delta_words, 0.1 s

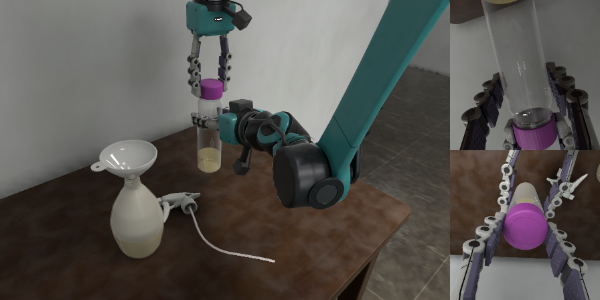R -24 266 694, -1 100 1, -83 0 -55, 51. L -22 337 690, -48 27 83, -87 0 -50, 53. Camera 524, 2 52 85, 100 -3 0

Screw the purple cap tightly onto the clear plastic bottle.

R right 1 down 2 cw 38 close 9 L up 1 tipaway 0 close 9
